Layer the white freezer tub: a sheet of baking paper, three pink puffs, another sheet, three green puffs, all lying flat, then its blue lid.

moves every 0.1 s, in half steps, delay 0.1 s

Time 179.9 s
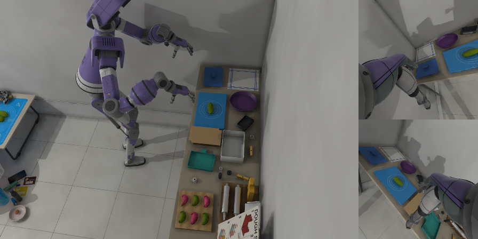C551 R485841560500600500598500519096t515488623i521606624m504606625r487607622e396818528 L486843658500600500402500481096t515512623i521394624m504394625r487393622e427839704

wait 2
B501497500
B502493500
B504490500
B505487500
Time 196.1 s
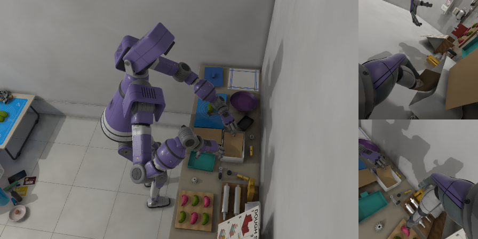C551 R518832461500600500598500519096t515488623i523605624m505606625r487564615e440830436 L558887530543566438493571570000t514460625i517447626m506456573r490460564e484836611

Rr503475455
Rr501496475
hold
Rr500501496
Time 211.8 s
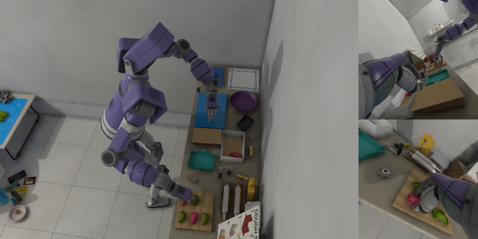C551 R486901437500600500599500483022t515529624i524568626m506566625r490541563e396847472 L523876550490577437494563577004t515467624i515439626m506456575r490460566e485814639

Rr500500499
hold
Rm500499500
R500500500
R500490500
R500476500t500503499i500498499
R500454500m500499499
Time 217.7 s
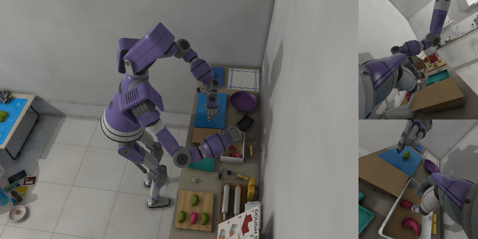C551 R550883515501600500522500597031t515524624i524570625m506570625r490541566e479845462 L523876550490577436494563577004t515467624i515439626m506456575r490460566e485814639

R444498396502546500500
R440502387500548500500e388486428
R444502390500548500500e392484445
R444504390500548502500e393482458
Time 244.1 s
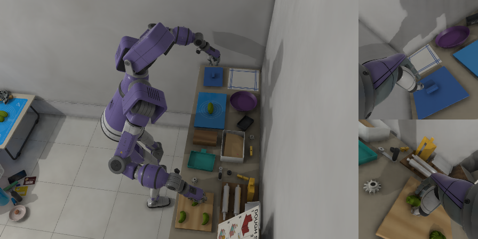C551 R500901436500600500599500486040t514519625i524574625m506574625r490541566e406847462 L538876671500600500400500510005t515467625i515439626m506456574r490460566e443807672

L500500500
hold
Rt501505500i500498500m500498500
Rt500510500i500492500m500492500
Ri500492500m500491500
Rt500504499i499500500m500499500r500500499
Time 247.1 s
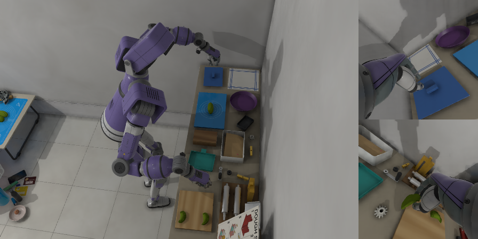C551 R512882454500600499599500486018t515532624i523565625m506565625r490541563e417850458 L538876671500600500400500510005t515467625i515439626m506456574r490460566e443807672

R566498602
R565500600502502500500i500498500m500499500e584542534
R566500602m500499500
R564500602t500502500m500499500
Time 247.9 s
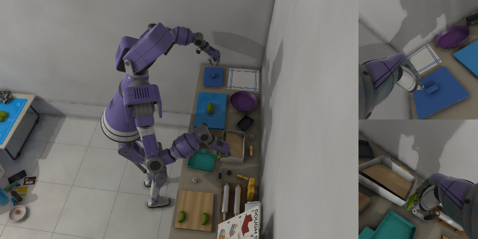C551 R541882499499600500599501485014t515534625i524563626m506562625r490541563e455863478 L538876671500600500400500510005t515467625i515439626m506456574r490460566e443807672

R557500590500500498500m500499500
R546504573
R530510548r500500501
R518518529
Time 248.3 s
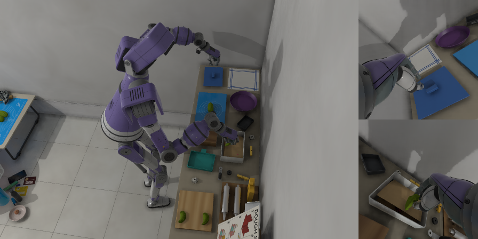C551 R552883516499600500599501485013t515534625i524562626m506562625r490541564e466863490 L538876671500600500400500510005t515467625i515439626m506456574r490460566e443807672

R509520513
R503514505
hold
hold
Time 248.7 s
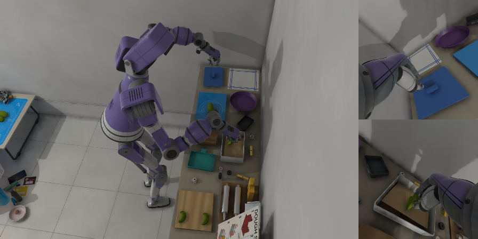C551 R554886519500600500599500485013t515534625i524562626m506561625r490541564e466863491 L538876671500600500400500510005t515467625i515439626m506456574r490460566e443807672

hold
hold
Rr500500501
R500500500
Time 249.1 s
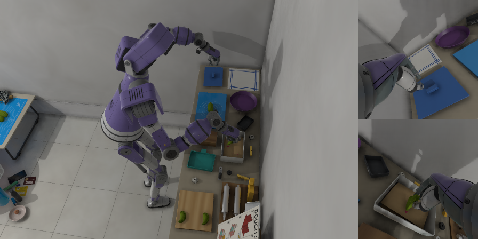C551 R554886519500600500599500485013t515534625i524562626m506561625r490541564e466863491 L538876671500600500400500510005t515467625i515439626m506456574r490460566e443807672

hold
hold
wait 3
Rt500502499i500498499m500499500r500500499
hold
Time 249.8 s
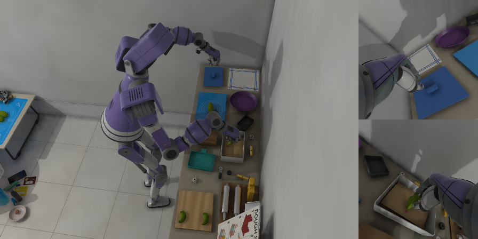C551 R554886519500600500599500485012t515534624i524562626m506561625r490541565e466863491 L538876671500600500400500510005t515467625i515439626m506456574r490460566e443807672

hold
Rr500500499
R500496500
R500490498
R498488489500508500500
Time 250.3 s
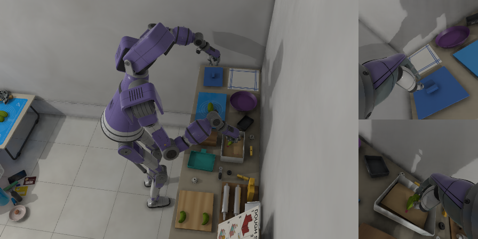C551 R554885519500600500599500485010t515535624i524561625m506561625r490541564e467863491 L538876671500600500400500510005t515467625i515439626m506456574r490460566e443807672

R497492479500518500500
R494498472500522500500
R493502470500524500500
R494502472500522500500
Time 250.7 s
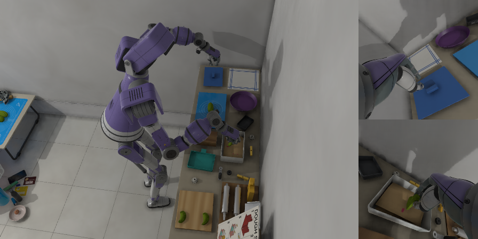C551 R553884515500600500597500474010t515535624i524561625m506561625r490541564e466863492 L538876671500600500400500510005t515467625i515439626m506456574r490460566e443807672

R496500474500520500500
R498500483498514500500
R499500494
hold
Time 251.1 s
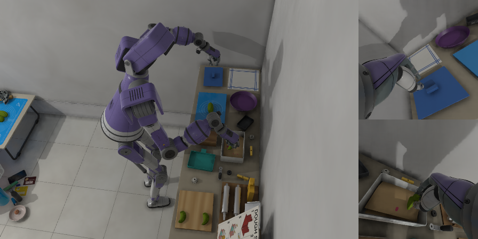C551 R552884510500600500592500460010t515535624i524561625m506561625r490541564e465864493 L538876671500600500400500510005t515467625i515439626m506456574r490460566e443807672

hold
R500510502
R501520506
R503522515e501498496
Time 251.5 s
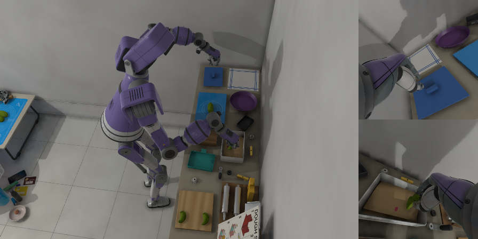C551 R552885510500600500592500460010t515535624i524561625m506561625r490541564e464864493 L538876671500600500400500510005t515467625i515439626m506456574r490460566e443807672

R503520521e509494488
R505516524e509496498
R504516528e505500512
R504514528e505500514
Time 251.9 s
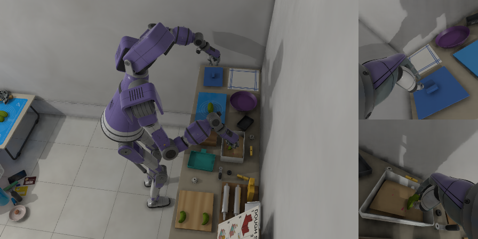C551 R553890515500600499592500460010t515535624i524561625m506561625r490541564e466864493 L538876671500600500400500510005t515467625i515439626m506456574r490460566e443807672

R504516526e509498504
R503516523502500500500e511496498
R502518519e509498498
R502520517e504498501
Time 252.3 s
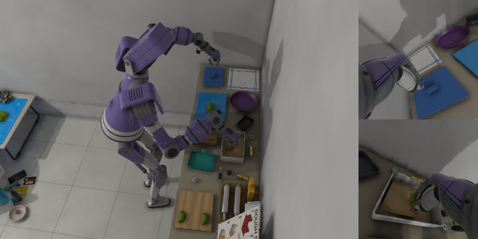C551 R554893520500600500592500460010t515535624i524561625m506560625r490541564e467863493 L538876671500600500400500510005t515467625i515439626m506456574r490460566e443807672

R503522513
R504518511
R500518508
R499512506
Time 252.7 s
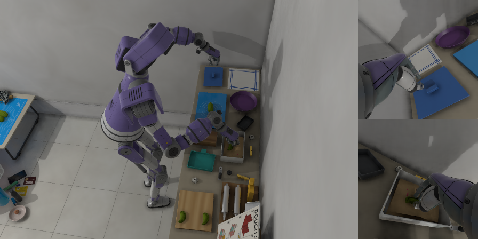C551 R554897522500600500592500460010t515536624i524560625m506560625r490541564e468863494 L538876671500600500400500510005t515467625i515439626m506456574r490460566e443807672

hold
R500502500
hold
hold
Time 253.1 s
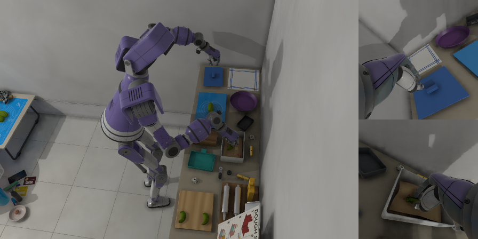C551 R554898523500600500592500460010t515536624i524560625m506560625r490541564e467863495 L538876671500600500400500510005t515467625i515439626m506456574r490460566e443807672

hold
Rt500499500i500501500m500501500
Rt500496500i500503500m500503500r500500501
Rt500492501i500506501m500506501r500500502
Rt500491501i500506501m500507501
hold
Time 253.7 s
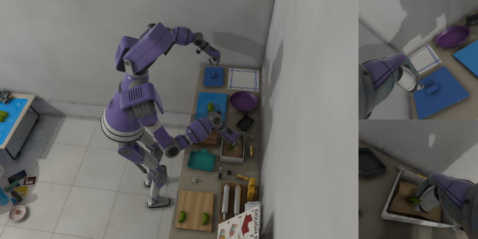C551 R554898523500600500592500460022t515529624i524566626m506565625r490541565e467863495 L538876671500600500400500510005t515467625i515439626m506456574r490460566e443807672

Rt500497500i500502500m500504500
hold
Rm501502500
R500490500m501500500
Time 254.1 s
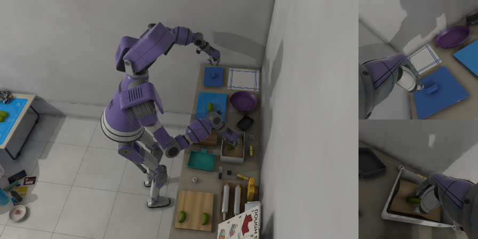C551 R554898523500600500592500460028t515526624i524568626m506569625r490541566e467863495 L538876671500600500400500510005t515467625i515439626m506456574r490460566e443807672

R500474500m500499500
R500450498
R497428493
R489430471
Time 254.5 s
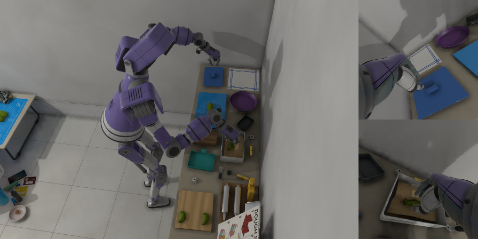C551 R554888523500600500592500460027t515526624i524568626m506568625r490541566e469862494 L538876671500600500400500510005t515467625i515439626m506456574r490460566e443807672

R476456435500496500500
R465484405500492502500
R457494385500490502500
R453500378500490500500e432484397
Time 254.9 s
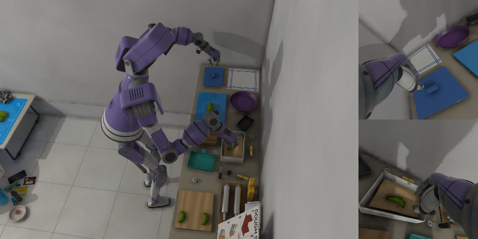C551 R547882504500600500594500465027t515526624i524568626m506568625r490541566e462862480 L538876671500600500400500510005t515467625i515439626m506456574r490460566e443807672

R453502378500490500500e425476400
R453500376500490500500
R455500376500490500500
R453502376500490500500
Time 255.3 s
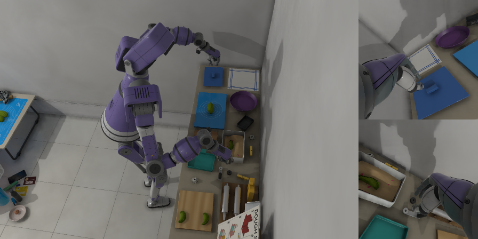C551 R538882480500600500596500471027t515526624i524568626m506568625r490541566e449857464 L538876671500600500400500510005t515467625i515439626m506456574r490460566e443807672

R453502378500490500500
R453502376500490502500
R455502376498490501500
R454502374498490500500
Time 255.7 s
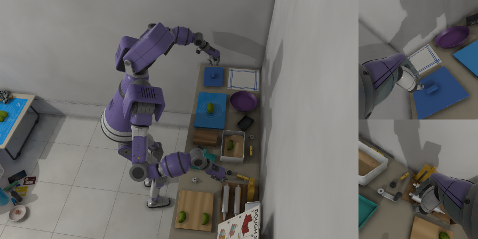C551 R527883449500600500598500480027t515526624i524568626m506568625r490541566e429845449 L538876671500600500400500510005t515467625i515439626m506456574r490460566e443807672

R453502378500490500500
R453502378500492500500
R456502383500492500500e479472483
R462508401500492500500
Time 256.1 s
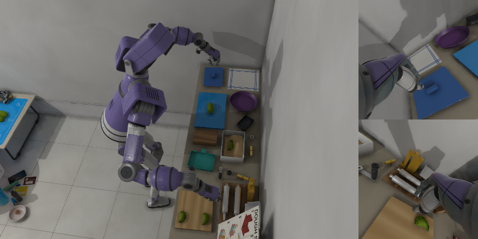C551 R517883423500600500599500487027t515526624i524568626m506568625r490541566e421837443 L538876671500600500400500510005t515467625i515439626m506456574r490460566e443808672

R472520428500494500500
R485532457498496500500
R492542480
R497534493
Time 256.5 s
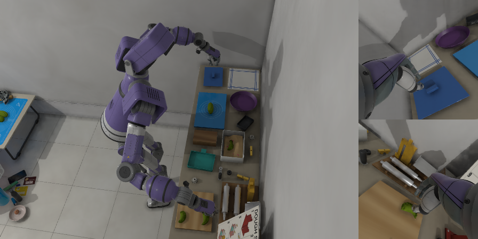C551 R513889412501600500600500491027t515526624i524568626m506568625r490541566e422836443 L538876671500600500400500510005t515467625i515439626m506456574r490460566e443808672

R499516498
hold
hold
hold
R500516498t500495500i500506500m500505500
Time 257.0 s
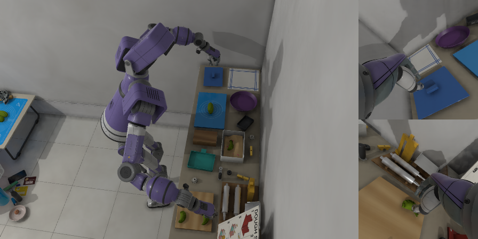C551 R512891411500600500600500491027t515526624i524568626m506568625r490541566e422837443 L538876671500600500400500510005t515467625i515439626m506456574r490460566e443808672

R499530496t500494500m500506500
R499534494i500505500
R499530496t500497500
R500528498
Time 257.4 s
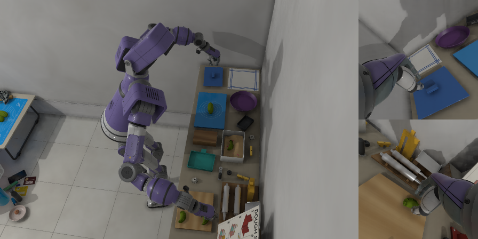C551 R512897410500600500600500491039t515520624i524574626m506574625r490541566e424839444 L538876671500600500400500510005t515467625i515439626m506456574r490460566e443808672

R500522500
hold
R500504500
hold
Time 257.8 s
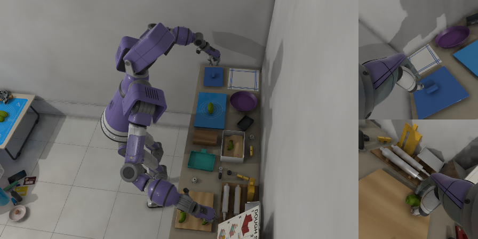C551 R512901410500600500600500491040t515519624i524574626m506574625r490541566e424840445 L538876671500600500400500510005t515467625i515439626m506456574r490460566e443808672

hold
Rt500504500i500497500m500497500
Rt500509500i500491500m500491500
Rt500504500i500496500m500497500
R500502500t500504499r500500499
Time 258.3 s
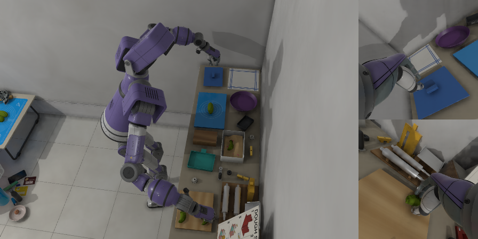C551 R512901410500600500600500491030t515523625i524568626m506568625r490541566e424840445 L538876671500600500400500510005t515467625i515439626m506456574r490460566e443808672

Rt500504499i500499499m500500499
R500502500500500500500r500500498
Rm500498500
hold
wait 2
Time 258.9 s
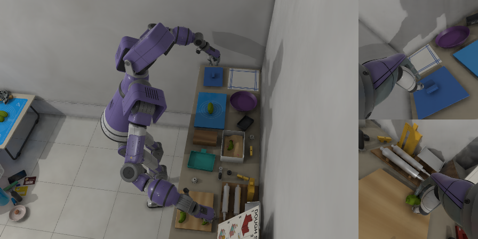C551 R512901410500600500600500491026t515526624i524567625m506568625r490541563e424840445 L538876671500600500400500510005t515467625i515439626m506456574r490460566e443808672

hold
Rt500502500r500500499
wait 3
R500498500
R500490500
R500476500
R500454500
R501436502
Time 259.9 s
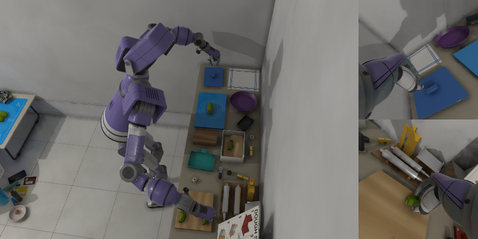C551 R512898410500600500600500491025t515527624i524567625m506568625r490541563e424839444 L538876671500600500400500510005t515467625i515439626m506456574r490460566e443808672

R507430514m500498500r500500503
R517434533500500498500t500503500i500497500m500495500
R530458563499502496500r500500503
R542484590499502494500t500503500m500497500
